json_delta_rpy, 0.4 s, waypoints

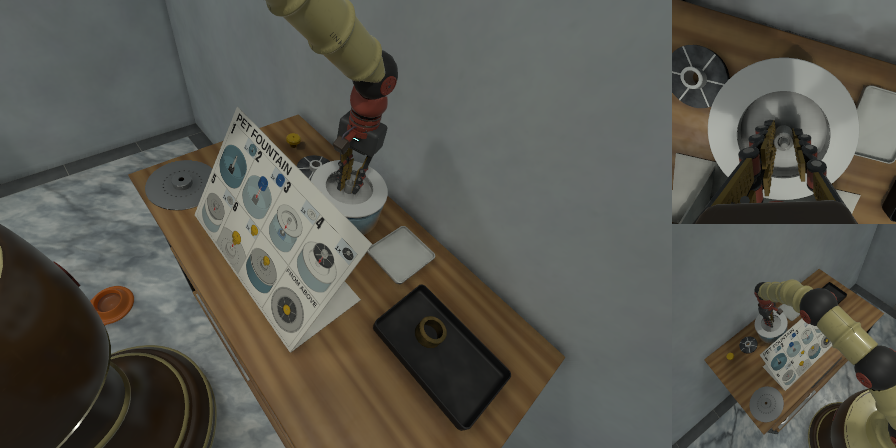R 728 -288 113, 0 0 -100, 0 -100 0, 22. Base. Camera 190 -510 687, 56 25 -79, 54 -83 12

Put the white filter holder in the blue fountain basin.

{"arm": {"position": {"x": -0.2, "y": 0.3, "z": -15.2}, "rotation": {"roll": 0.2, "pitch": -0.2, "yaw": 0.1}, "grip": 0.00}, "base": {"forward": 0.6, "left": -0.1, "turn_left": 0.0}}
